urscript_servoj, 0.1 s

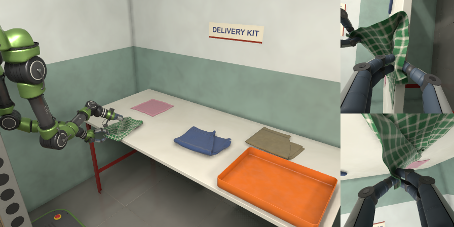R joints -26 3 96 -56 -71 -42, 634 -82 923, 82 15 -56, -12 99 8, 0, tips 0 -4 145, 12 5 146, -12 3 147. L joints -28 -7 83 0 -35 6, 548 -20 810, 90 -41 -16, -18 0 -98, 8, tips 0 12 146, 12 -12 147, -12 -13 147. Torso joints 668. Base. Camera -308 -1394 1704, 67 61 -43, 67 -74 -2
servoj([-0.4542, 0.0529, 1.6751, -0.9724, -1.2373, -0.7276]) # right
rq_move(255) # right
set_thumb([0.000, -0.004, 0.145]) # right
set_index([0.012, 0.005, 0.146]) # right
set_middle([-0.012, 0.003, 0.147]) # right
servoj([-0.4917, -0.1208, 1.4533, 0.0065, -0.6171, 0.0964]) # left
rq_move(240) # left
set_thumb([0.000, 0.012, 0.146]) # left
set_index([0.012, -0.012, 0.147]) # left
set_middle([-0.012, -0.013, 0.147]) # left
set_torso([0.668])
set_base([0.000, 0.000, 0.0000])

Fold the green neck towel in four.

set_thumb([0.000, 0.022, 0.128]) # right
set_index([0.012, -0.016, 0.135]) # right
set_middle([-0.012, -0.020, 0.135]) # right
servoj([-0.4925, -0.1185, 1.4398, 0.0059, -0.6063, 0.0974]) # left
rq_move(255) # left
set_thumb([0.000, 0.007, 0.146]) # left
set_index([0.012, -0.007, 0.147]) # left
set_middle([-0.012, -0.008, 0.147]) # left
